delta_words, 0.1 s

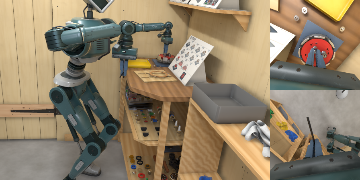R -27 361 1177, 0 100 0, -99 0 17, 4. L 280 442 2112, -1 100 -1, -38 1 92, 9. Base. Camera 1388, 3 35 94, 100 -7 0

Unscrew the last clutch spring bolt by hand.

R right 0 close 3 L right 1 away 2 tipaway 1 ccw 28 close 9 B500500500
